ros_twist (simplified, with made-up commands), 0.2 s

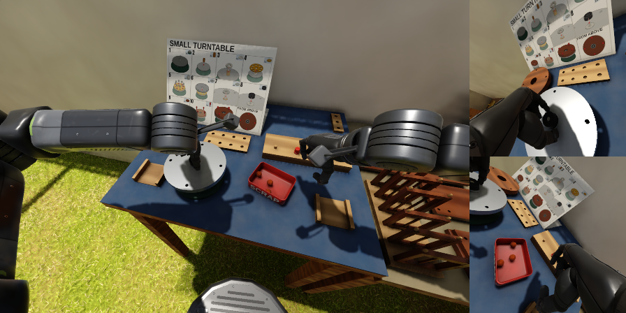R 442 -152 103, 1 0 -100, 96 29 1, 29, tips 16 17 107, 16 77 107, 6 44 74, -10 40 66, -22 39 60. L 457 156 92, 1 -1 -100, -90 -44 0, 25, tips 15 -19 124, 15 -74 126, 6 -43 74, -10 -40 66, -21 -39 59. Base. Head 6 40. Camera 156 7 466, 65 8 -76, 10 -100 -2

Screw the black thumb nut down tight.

right_twist: {linear: {x: -0.001, y: -0.003, z: 0.000}, angular: {x: 0.00, y: 0.00, z: 0.00}}
right_gripper: {position: 0.029}
right_thumb: {thumb_x: 0.000, thumb_y: 0.000, thumb_z: 0.000}
right_index: {index_x: 0.000, index_y: 0.000, index_z: 0.000}
right_middle: {middle_x: 0.000, middle_y: 0.000, middle_z: 0.000}
right_ring: {ring_x: 0.000, ring_y: 0.000, ring_z: 0.000}
right_little: {little_x: 0.000, little_y: 0.000, little_z: 0.000}
left_twist: {linear: {x: 0.000, y: -0.003, z: 0.000}, angular: {x: -0.01, y: 0.00, z: 0.02}}
left_gripper: {position: 0.024}
left_thumb: {thumb_x: 0.000, thumb_y: 0.000, thumb_z: 0.000}
left_index: {index_x: 0.000, index_y: 0.000, index_z: 0.000}
left_middle: {middle_x: 0.000, middle_y: 0.000, middle_z: 0.000}
left_ring: {ring_x: 0.000, ring_y: 0.000, ring_z: 0.000}
left_little: {little_x: 0.000, little_y: 0.000, little_z: 0.000}
cmd_vel: {linear: {x: 0.000, y: 0.000}, angular: {z: 0.00}}
head: {pan: 0.00, tilt: 0.00}
